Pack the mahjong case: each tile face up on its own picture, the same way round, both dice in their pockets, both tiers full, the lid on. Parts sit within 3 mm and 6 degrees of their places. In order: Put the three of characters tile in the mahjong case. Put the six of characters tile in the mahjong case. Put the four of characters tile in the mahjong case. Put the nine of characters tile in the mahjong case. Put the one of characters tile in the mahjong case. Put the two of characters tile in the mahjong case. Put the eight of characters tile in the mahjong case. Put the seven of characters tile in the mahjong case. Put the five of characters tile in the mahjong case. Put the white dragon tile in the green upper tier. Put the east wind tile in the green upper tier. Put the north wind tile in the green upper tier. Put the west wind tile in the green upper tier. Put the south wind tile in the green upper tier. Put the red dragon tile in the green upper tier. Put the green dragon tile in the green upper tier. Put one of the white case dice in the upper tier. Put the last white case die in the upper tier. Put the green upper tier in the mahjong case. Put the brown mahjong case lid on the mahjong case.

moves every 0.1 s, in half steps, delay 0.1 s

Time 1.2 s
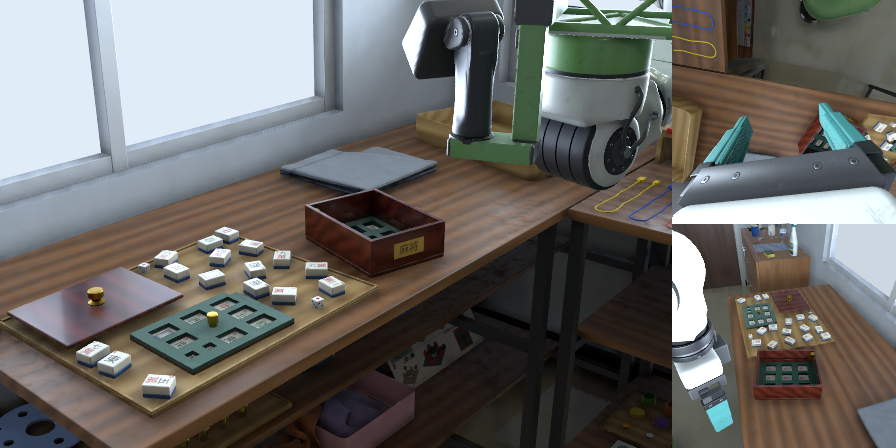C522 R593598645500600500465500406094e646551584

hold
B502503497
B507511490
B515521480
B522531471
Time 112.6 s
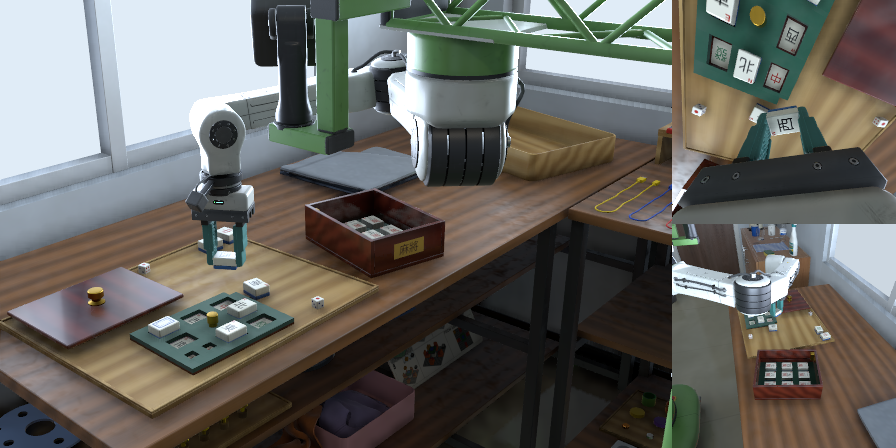C522 R451652576500600500400500506039e524584613

R465496428500408500500
R470500435500414500500
R474504443500426500500
R481510459500452500500
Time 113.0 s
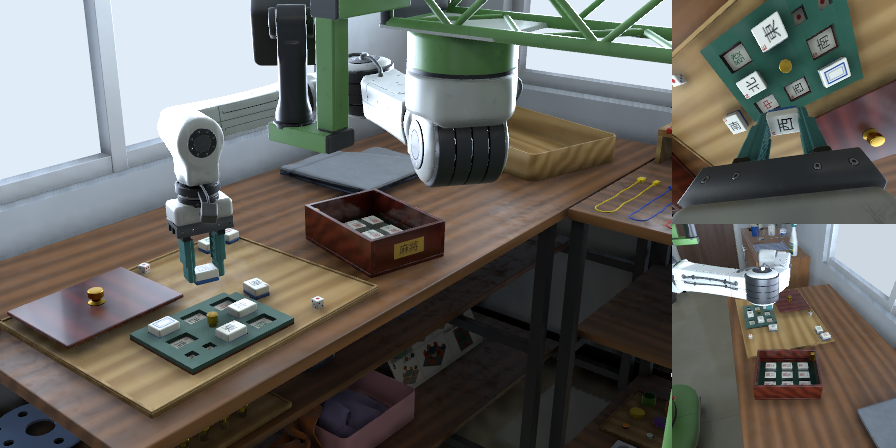C522 R444652561500600500417500444039e510584610

R489514475500476500500
R496510491
R499504498
hold
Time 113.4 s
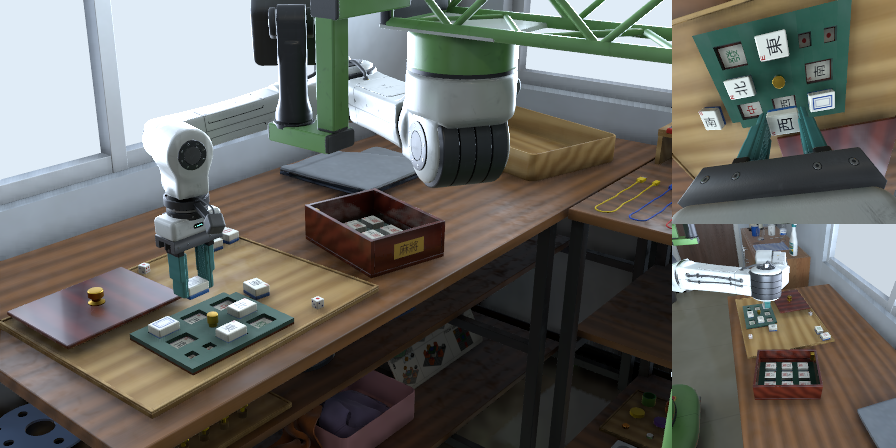C522 R441654555500600500433500426039e504586607

hold
hold
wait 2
R500510500
R500522500
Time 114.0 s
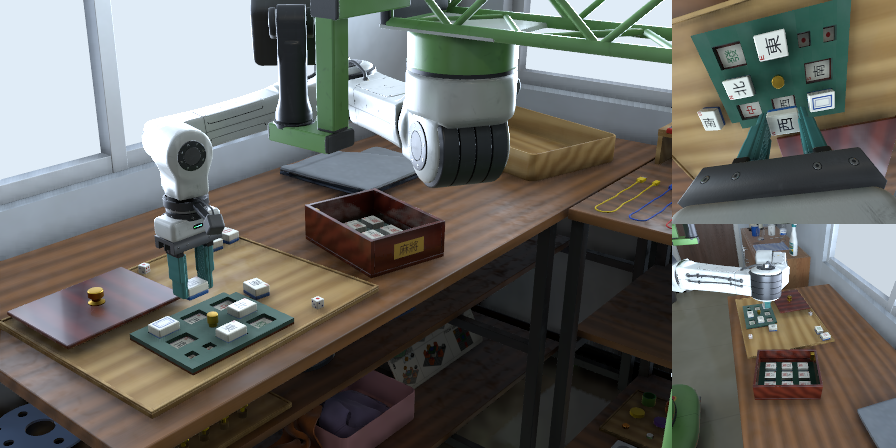C522 R441654555500600500433500426039e504586607

R500528500
R500528500
R500528500
R500526500
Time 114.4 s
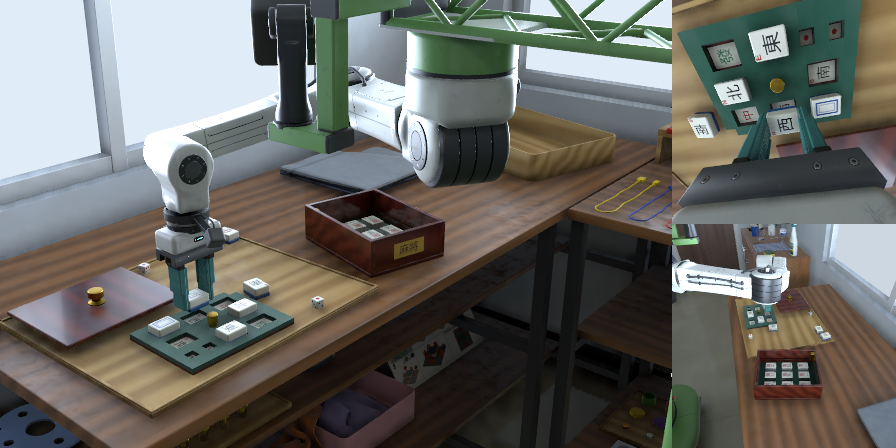C522 R441660555500600500433500426039e504589607

R500520500
R500512498
R500508498
R500506500
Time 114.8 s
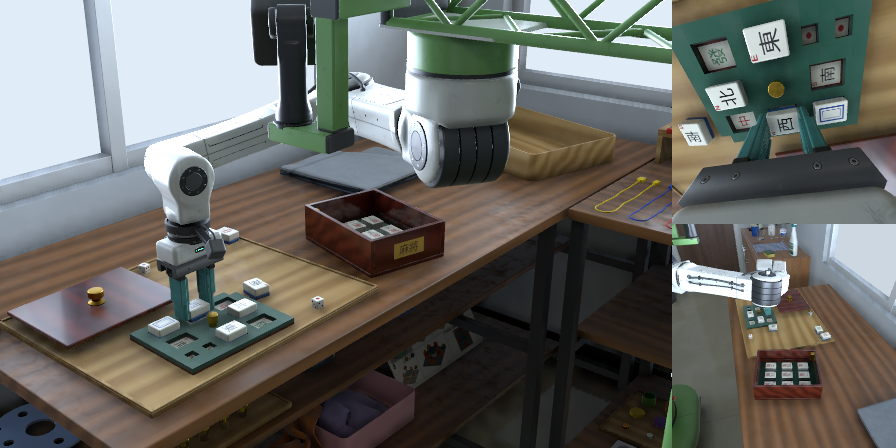C522 R441664555500600500433500426039e504591607

R500506500
hold
hold
hold
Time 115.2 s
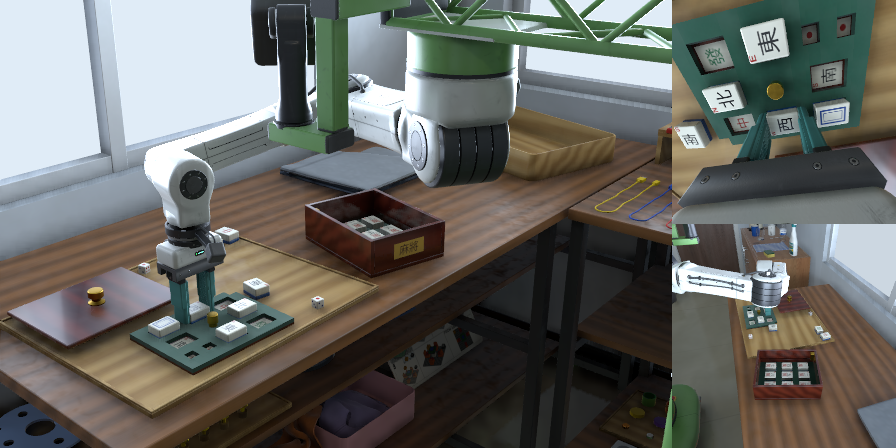C522 R441666555500600500433500426039e504592607

R500500500500498500510
R500500500500498500509
hold
hold
hold
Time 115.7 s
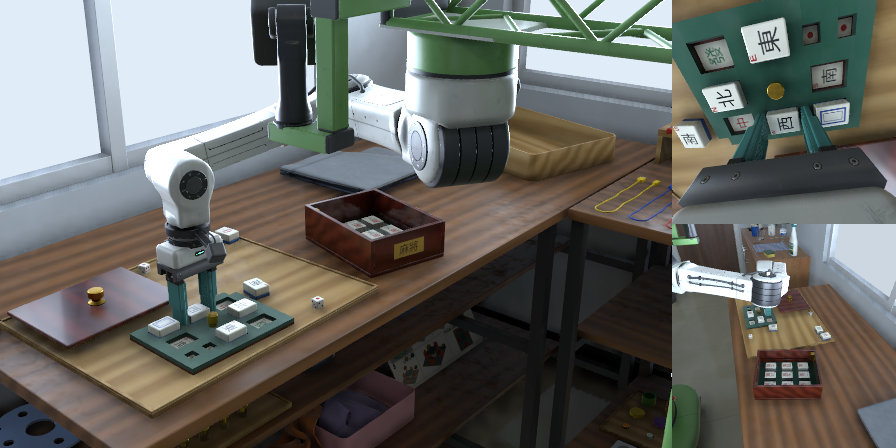C522 R441666555500600500433500425049e503592607

hold
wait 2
R502472500
R503448503500508500500
R513444513500538500500
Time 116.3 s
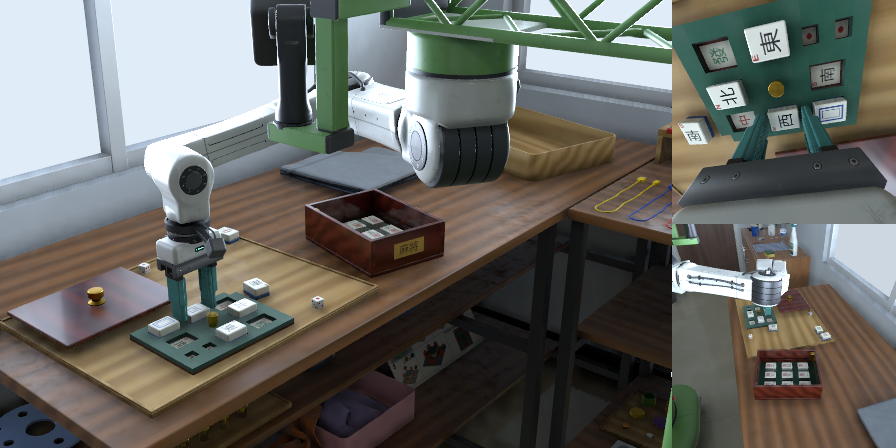C522 R441662555500600500433500426048e504591607

R524458528500570500500
R538474542500590500500e557496519
R544490549500596500500
R545500552500596500500
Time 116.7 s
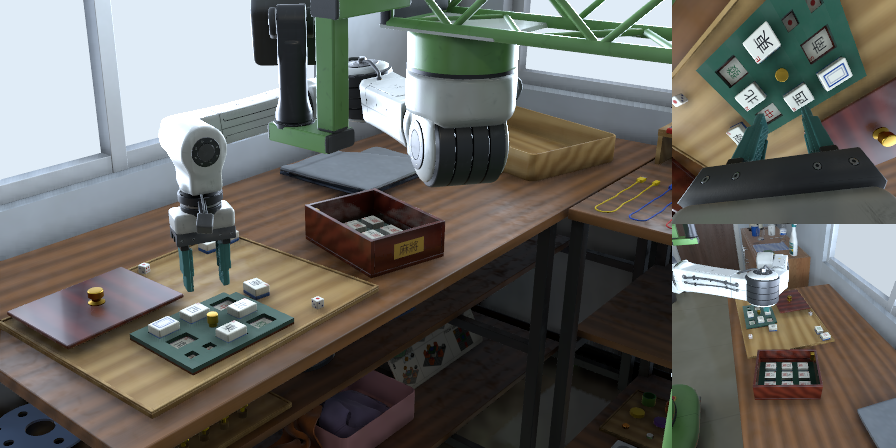C522 R447654562500600500405500469048e511586610

R545504552500596500500
R548508550500596500500
R546510550500594500500
R541514546500586500500
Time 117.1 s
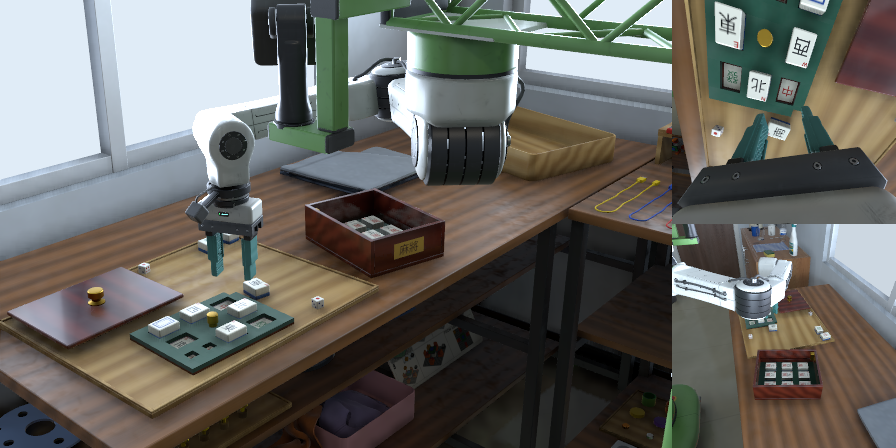C522 R457656573500600500407500537048e526587613

R536516539500576500500
R527518527500550500500e541518501
R515518516500526500500e523518499
R506512508
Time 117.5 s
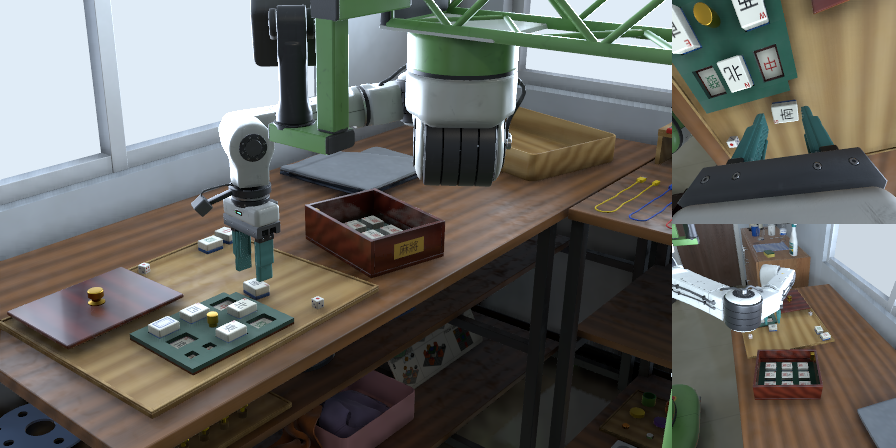C522 R463659580500600500433500575048e537590614

hold
hold
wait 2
R498508500
R498518500
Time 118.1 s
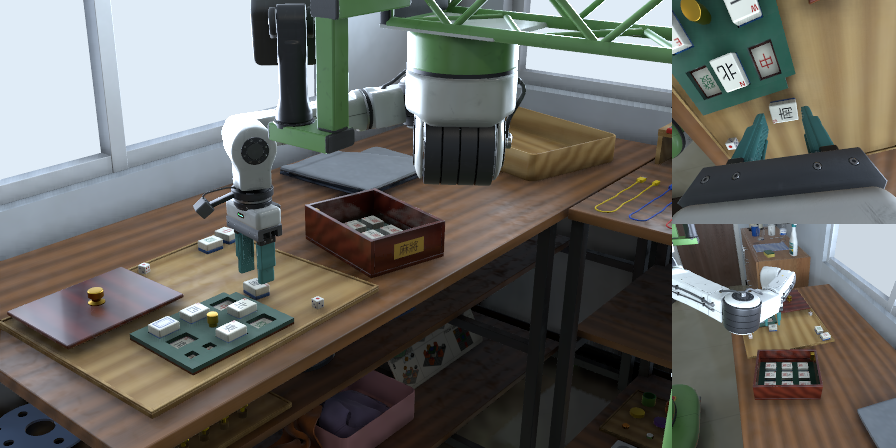C522 R464660581500600500435500576048e539591614

R500524500
R502522500
R500518498
R500516500500500500480
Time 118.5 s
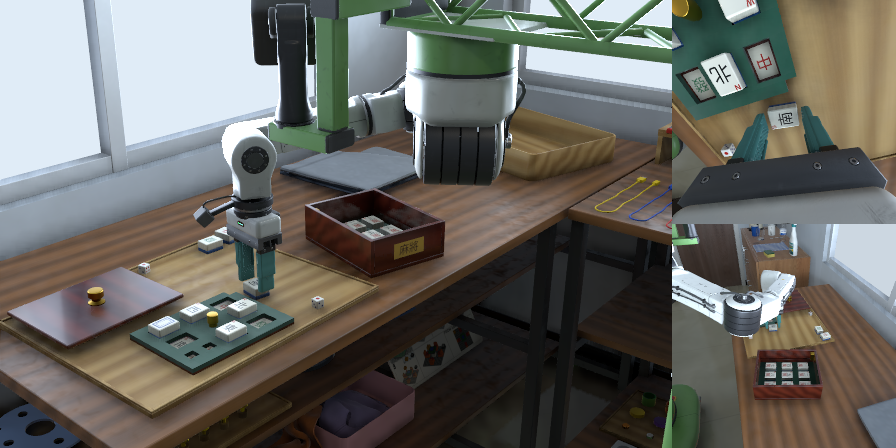C522 R463665581500600500435500576048e538594614

R500512500
R500506500
hold
R500500500
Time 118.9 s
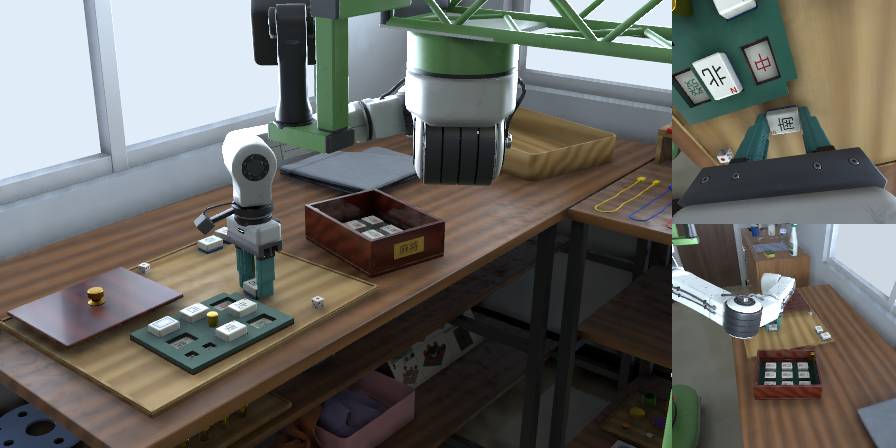C522 R463667581500600500435500576040e538595614

hold
hold
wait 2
R500468500
R499440496500494500500
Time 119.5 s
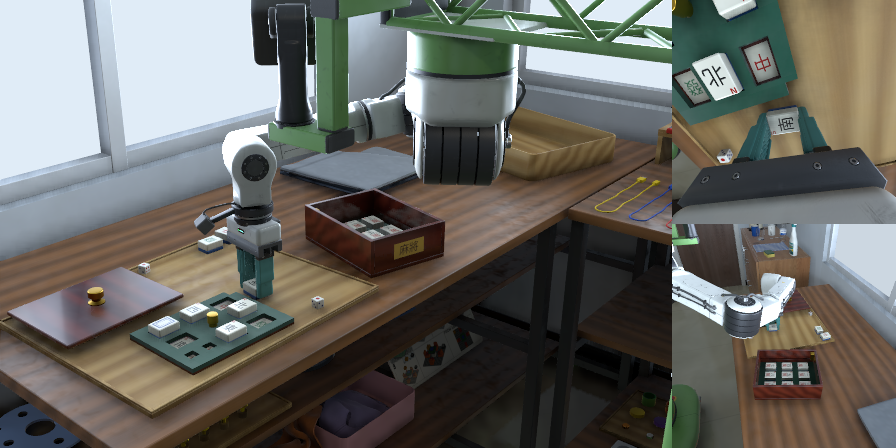C522 R463667581500600500435500576039e538595614

R487432474500464500500
R471444448500432500500
R458462426500412500500e425478497
R454478417500406500500e410490489
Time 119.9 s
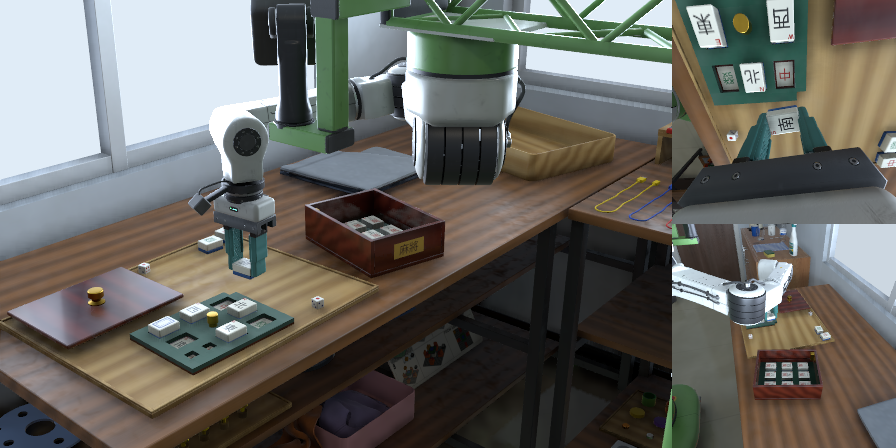C522 R459654573500600500414500551039e533587614

R451488413500404500500e400498481
R449492410500404500500
R449496410500404500500
R451496411500406500500
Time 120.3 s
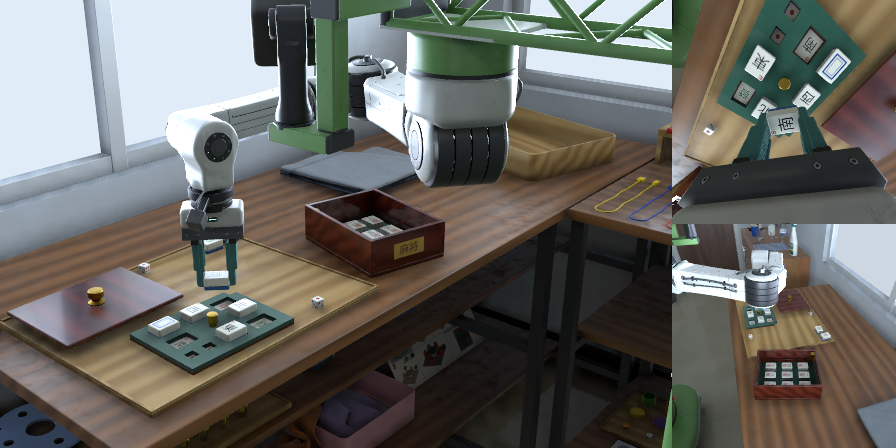C522 R449652555500600500401500483039e513586611

R455498418500412500500
R461504429500424502500
R472512452498450501500
R484518472498474500500
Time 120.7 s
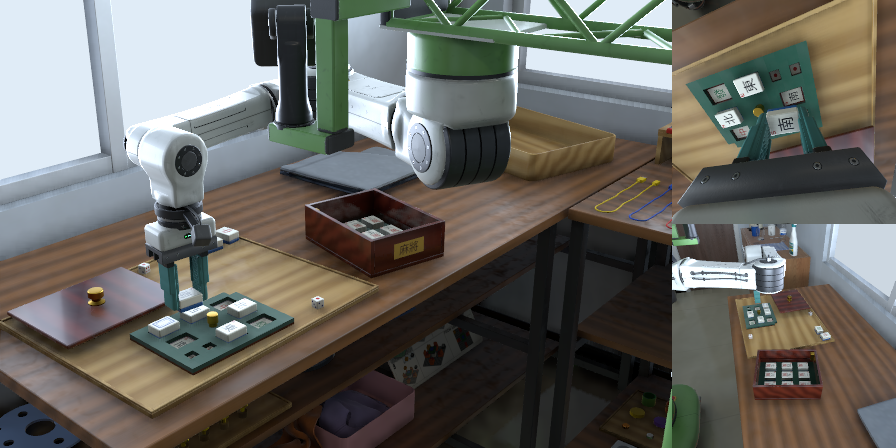C522 R440652539500600500428500431039e494585603

R493512488500490500500
hold
hold
hold
hold
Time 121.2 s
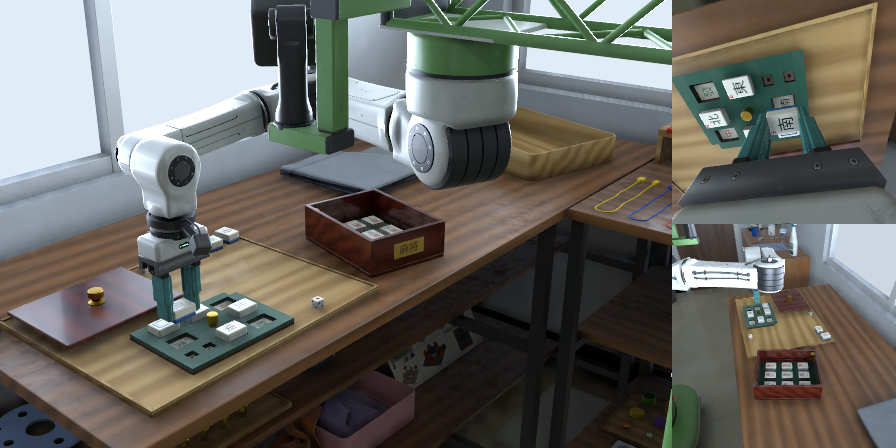C522 R439654536500600500433500426039e490586600

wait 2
R500510500
R500522500
R500530498
R500530498
R500526500
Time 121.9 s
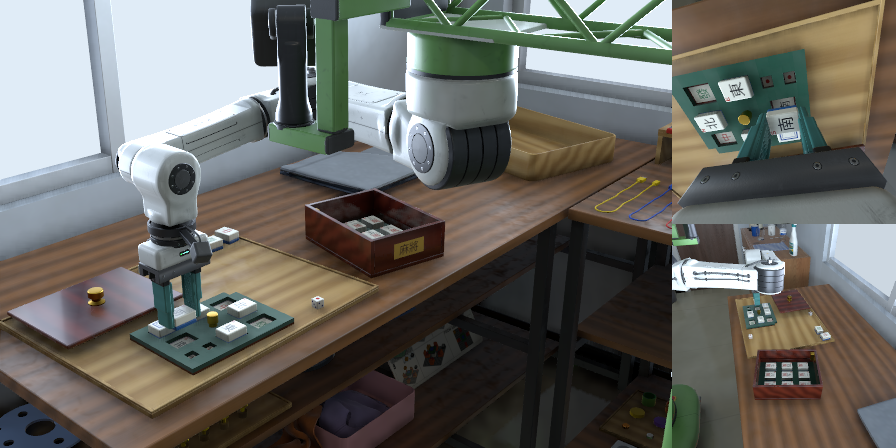C522 R439658536500600500433500426039e490589600

R502524500
R502520500
R500514500
R498508500
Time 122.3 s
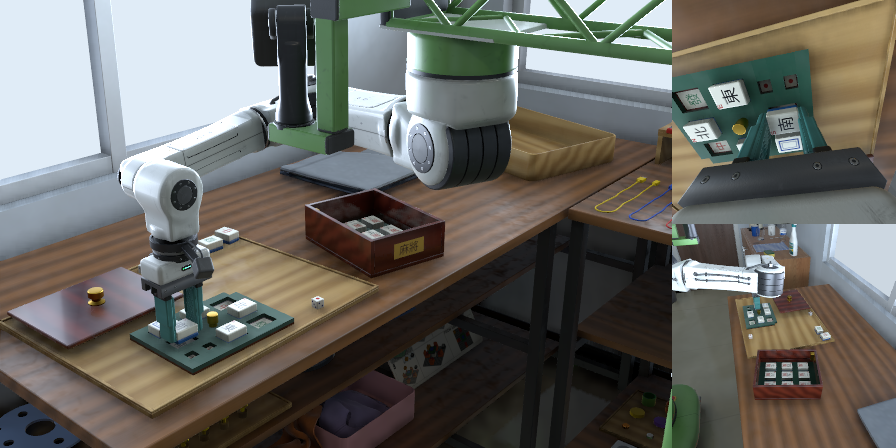C522 R439664536500600500433500426039e490592600

R500508500
hold
R500502500
R500500500
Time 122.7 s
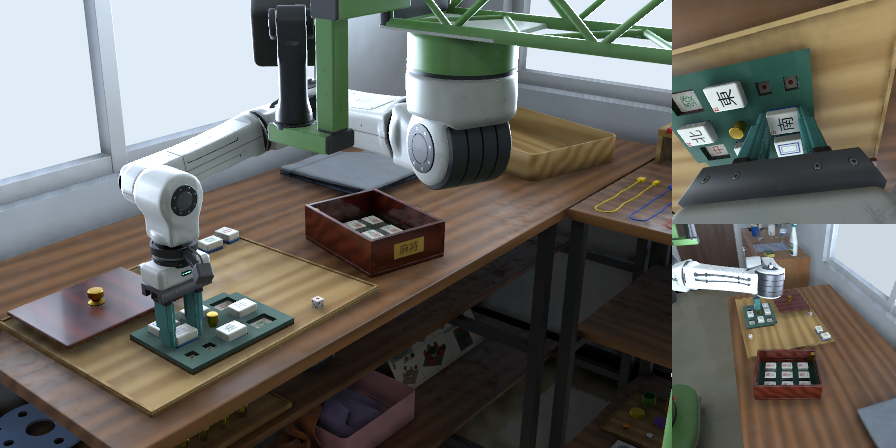C522 R439665536500600500433500426039e490593600

hold
hold
R500500500500500500510
R500500500500500500509
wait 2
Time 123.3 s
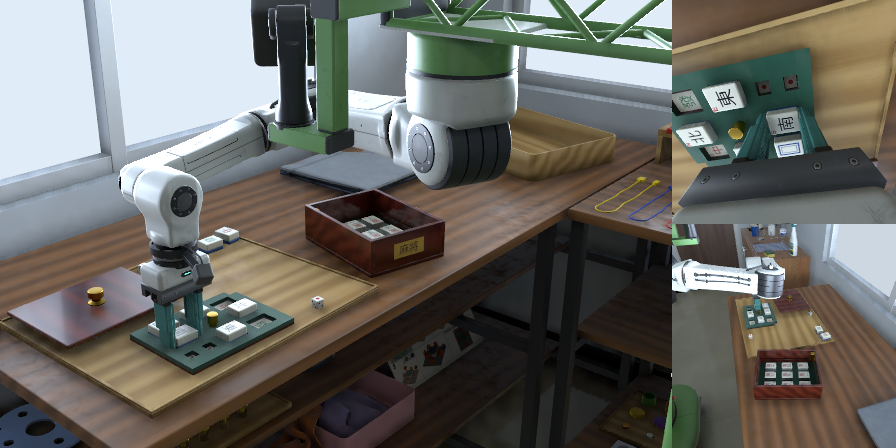C522 R439666536500600500433500426045e490593600

hold
hold
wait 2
R500472500
R501448504500502500500e505476505
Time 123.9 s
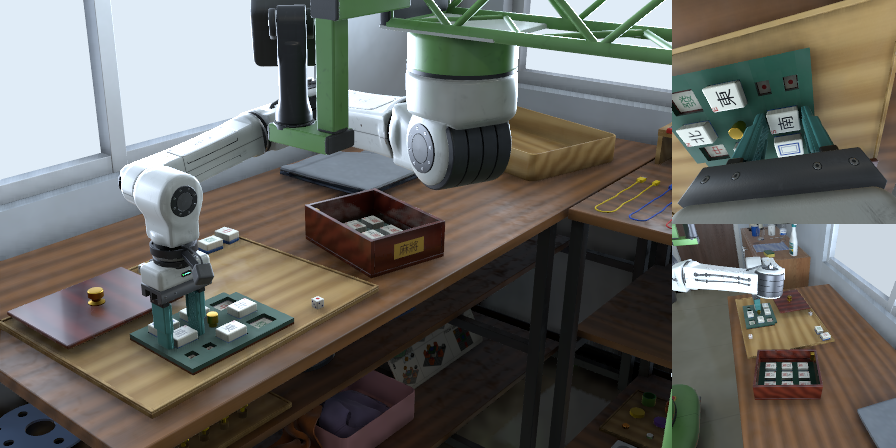C522 R439665536500600500433500426048e490593600

R502440533500516500500e525474516
R503452566500532500500
R504470599500544500500
R505490618500550500500
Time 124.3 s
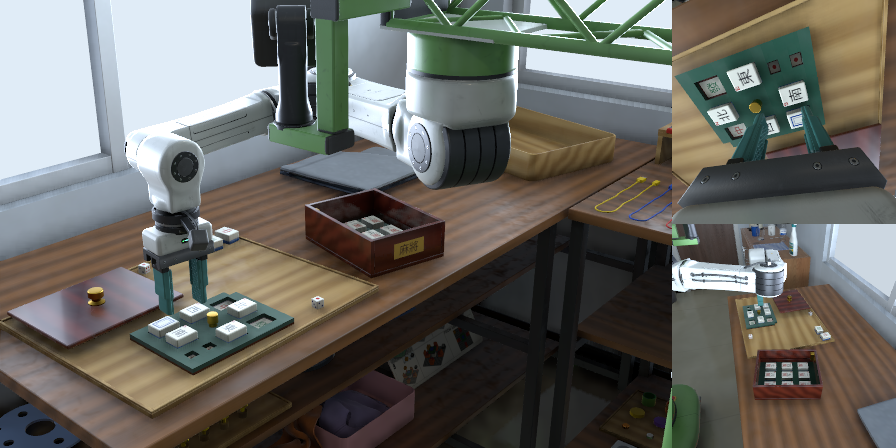C522 R439654546500600500423500437048e495587603

R507500627500552500500
R507502629500552500500
R507504629500552500500
R507506629500552500500
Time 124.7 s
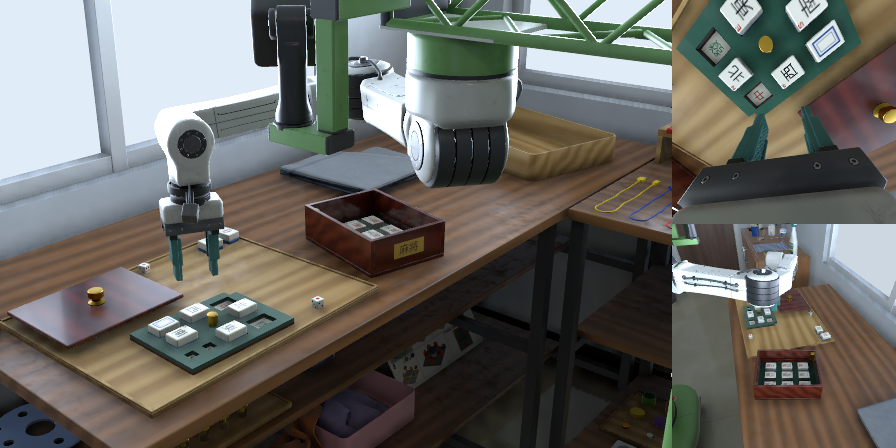C522 R440654572500600500405500470048e511586610

R507506629500552500500
R507504629502552500500
R507504629502550500500
R507504629502550500500
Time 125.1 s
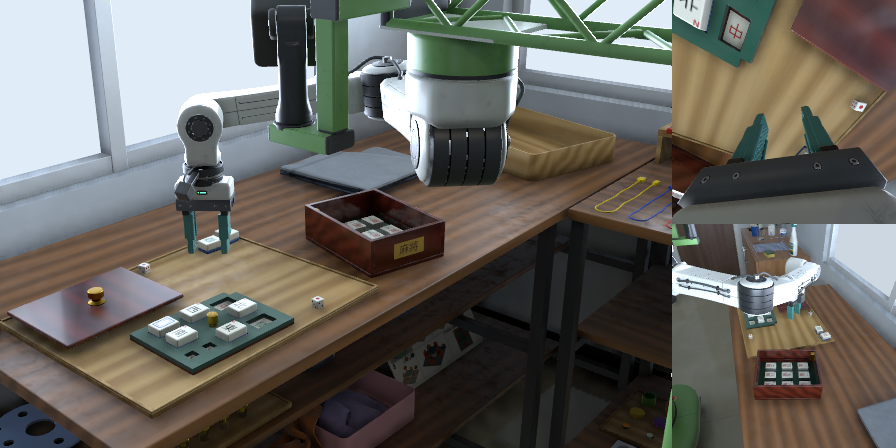C522 R441655600500600500400500508048e522587613

R505504628500552500500
R505504627500552500500
R505508618502548500500
R505512604502540500500
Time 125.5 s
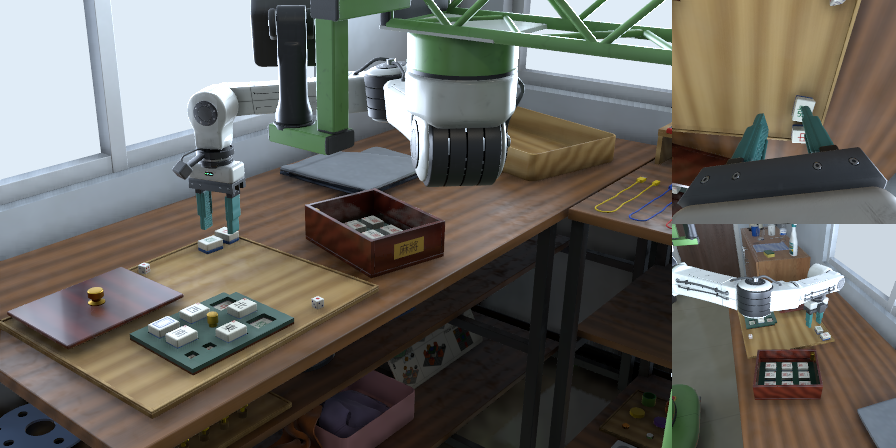C522 R443656627500600499410500544048e524588613

R502518570502526500500
R501520539502514500500
R500514516
hold
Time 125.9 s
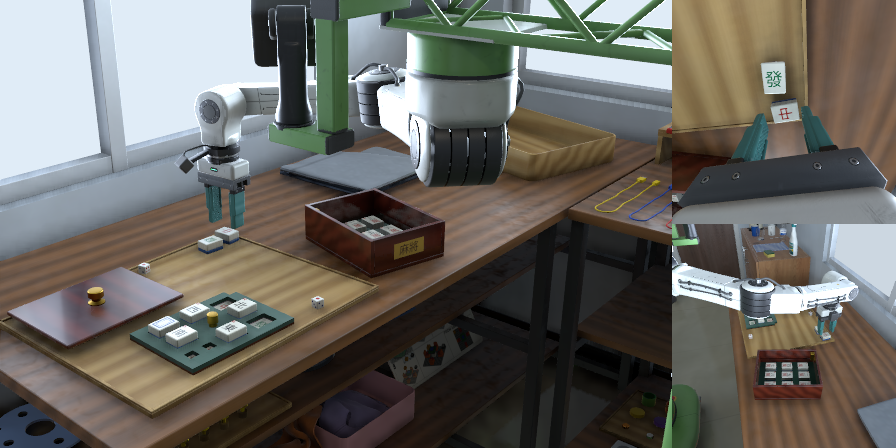C522 R443660640500600500419500559048e520590612

hold
R499498498500500500500
hold
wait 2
R499506498
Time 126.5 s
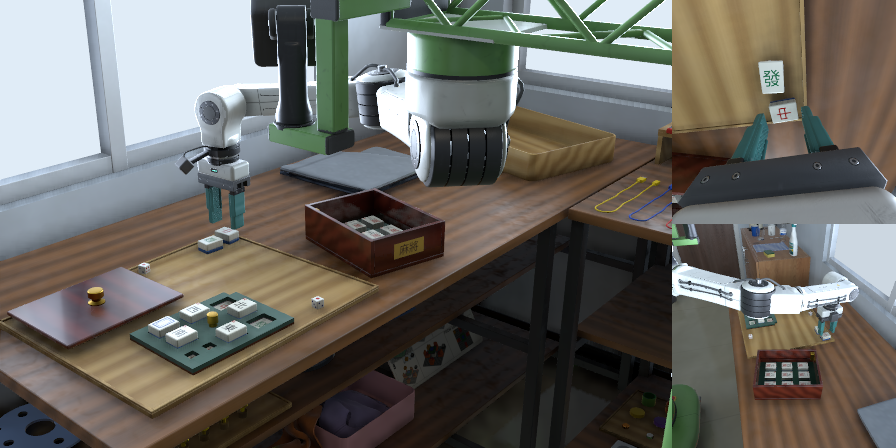C522 R443660640500600500419500559048e520590612

R499514498
R500518500
R500516500
R500516500
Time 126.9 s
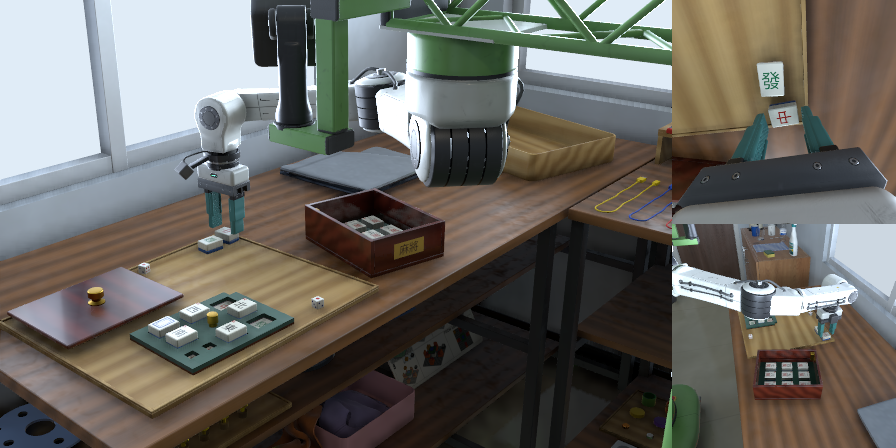C522 R443663640500600500419500559048e520592612

R500516500500500500480
R500512500
R500506500
hold
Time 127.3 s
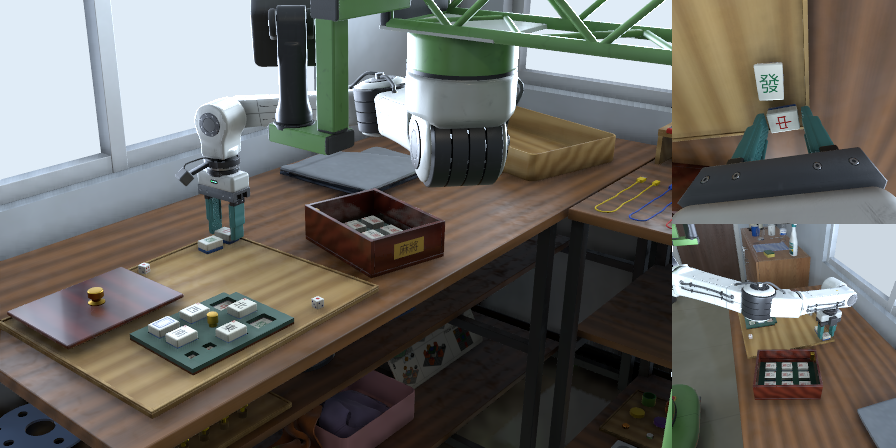C522 R443666640500600500419500559048e519593612

R502500500
hold
hold
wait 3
R500472500
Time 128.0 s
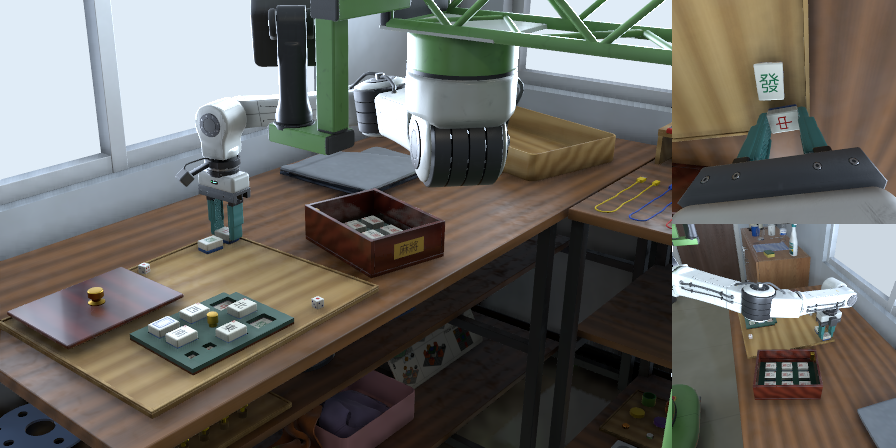C522 R443666640500600500419500559039e519594611

R501446494500496500500
R503436468500478500500
R505446435500456500500e529476507
R510462406500440500500
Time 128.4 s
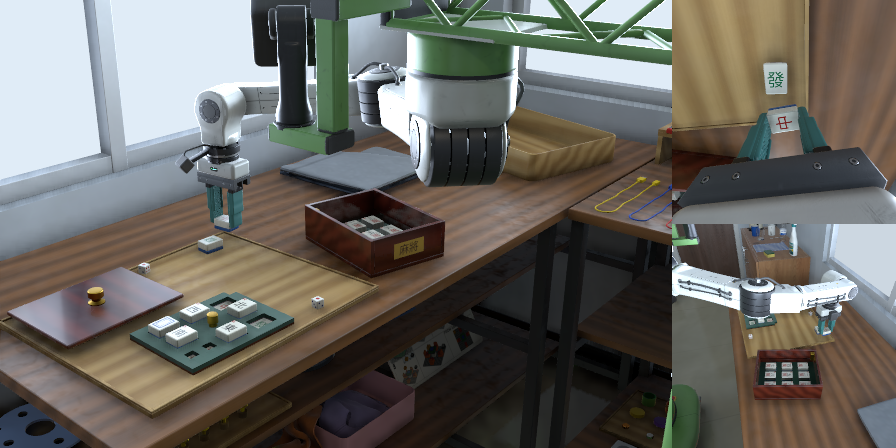C522 R443658638500600500416500554039e521589612

R512476386500432500500
R514488376499430498500
R513492374499430498500
R513494374498430500500
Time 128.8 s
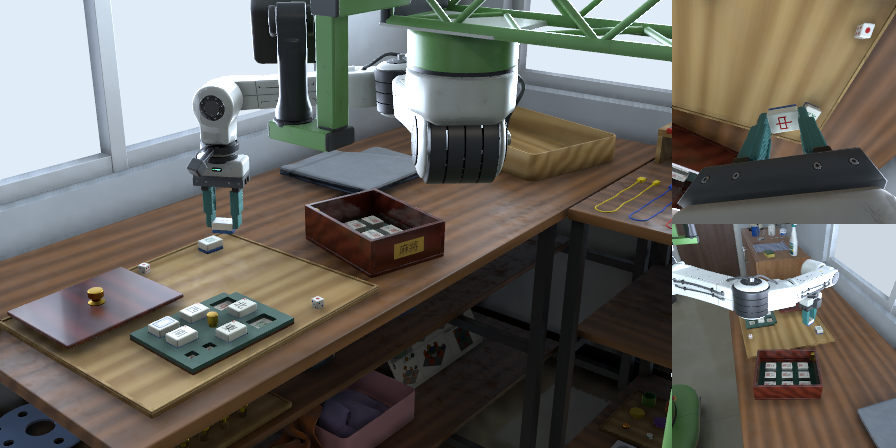C522 R446652616500600501400500510039e528585614

R513494374498430500500
R513494374498430500500
R512494376498430500500
R511498383498434500500
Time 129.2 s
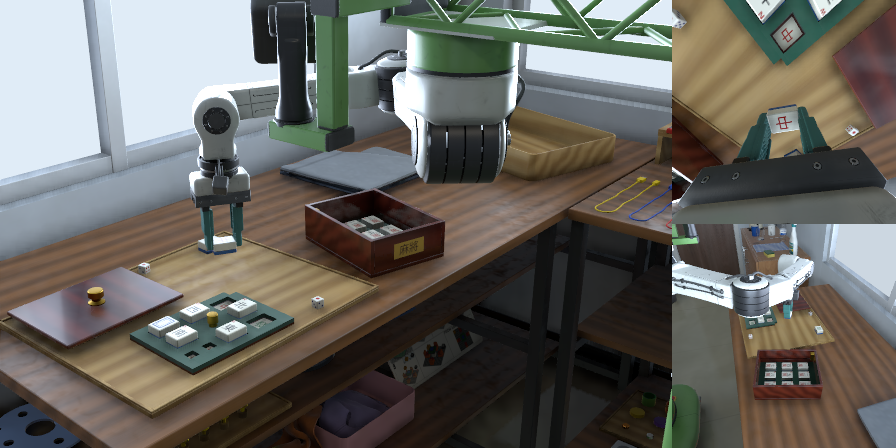C522 R449651589500600500408500460039e527584614

R509504399500444498500
R508512430500464498500
R505516460498482500500
R502512484
